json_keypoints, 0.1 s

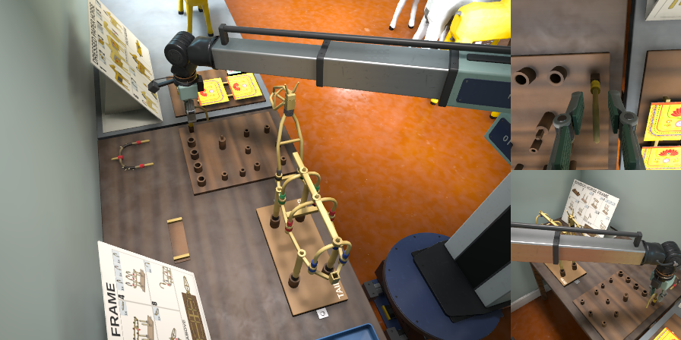R 811 -553 76, 1 -1 -100, 0 -100 1, 30. Base. Camera 884 317 884, -20 -59 -79, -96 29 3
{"arm": {"points": [809.7, -551.6, 196.1, 810.6, -527.5, 75.9, 810.7, -577.5, 76.3]}, "base": [0.0, 0.0, 0.000]}

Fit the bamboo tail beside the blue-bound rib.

{"arm": {"points": [809.6, -551.5, 193.6, 810.6, -527.5, 73.4, 810.7, -577.5, 73.8]}, "base": [-0.1, 0.0, 0.000]}
